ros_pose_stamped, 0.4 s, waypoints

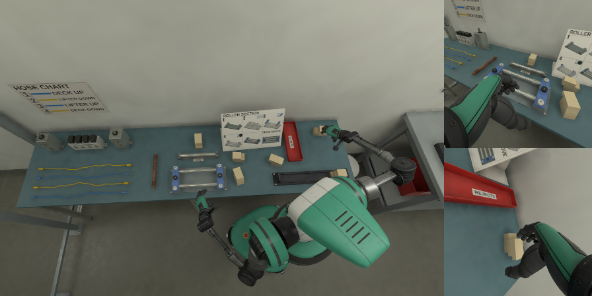R 360 -589 134, 5 -32 -95, 97 25 -4, 76, tips 15 1 124, 21 92 126, 4 92 125, -12 93 121, -28 94 108. L 352 307 191, 18 -58 -79, -95 -31 1, 76, tips 15 -1 125, 21 -92 126, 4 -93 125, -12 -93 122, -28 -94 107. Base. Camera 75 391 1511, 36 -20 -91, -47 -88 1
right_pose: {position: {x: 0.3599, y: -0.5885, z: 0.1344}, orientation: {x: 0.602, y: 0.782, z: -0.113, w: 0.116}}
right_gripper: {position: 0.0758}
right_thumb: {thumb_x: 0.0149, thumb_y: 0.0014, thumb_z: 0.1243}
right_index: {index_x: 0.0208, index_y: 0.0923, index_z: 0.1255}
right_middle: {middle_x: 0.0038, middle_y: 0.0921, middle_z: 0.1254}
right_ring: {ring_x: -0.0121, ring_y: 0.0930, ring_z: 0.1212}
right_little: {little_x: -0.0279, little_y: 0.0939, little_z: 0.1075}
left_pose: {position: {x: 0.3518, y: 0.3072, z: 0.1913}, orientation: {x: 0.766, y: -0.555, z: 0.260, w: 0.192}}
left_gripper: {position: 0.0763}
left_thumb: {thumb_x: 0.0152, thumb_y: -0.0013, thumb_z: 0.1247}
left_index: {index_x: 0.0209, index_y: -0.0924, index_z: 0.1256}
left_middle: {middle_x: 0.0041, middle_y: -0.0928, middle_z: 0.1253}
left_ring: {ring_x: -0.0124, ring_y: -0.0930, ring_z: 0.1216}
left_little: {little_x: -0.0281, little_y: -0.0941, little_z: 0.1075}
base: {forward: 0.0000, left: 0.0000, turn_left: 0.000}

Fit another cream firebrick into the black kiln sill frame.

right_pose: {position: {x: 0.4043, y: -0.5959, z: 0.1376}, orientation: {x: 0.742, y: 0.625, z: -0.203, w: 0.134}}
right_gripper: {position: 0.0760}
right_thumb: {thumb_x: 0.0150, thumb_y: 0.0013, thumb_z: 0.1243}
right_index: {index_x: 0.0208, index_y: 0.0925, index_z: 0.1255}
right_middle: {middle_x: 0.0038, middle_y: 0.0923, middle_z: 0.1255}
right_ring: {ring_x: -0.0121, ring_y: 0.0932, ring_z: 0.1212}
right_little: {little_x: -0.0277, little_y: 0.0932, little_z: 0.1072}
left_gripper: {position: 0.0764}
left_thumb: {thumb_x: 0.0152, thumb_y: -0.0017, thumb_z: 0.1249}
left_index: {index_x: 0.0209, index_y: -0.0926, index_z: 0.1255}
left_middle: {middle_x: 0.0040, middle_y: -0.0926, middle_z: 0.1253}
left_ring: {ring_x: -0.0125, ring_y: -0.0926, ring_z: 0.1216}
left_little: {little_x: -0.0281, little_y: -0.0940, little_z: 0.1076}
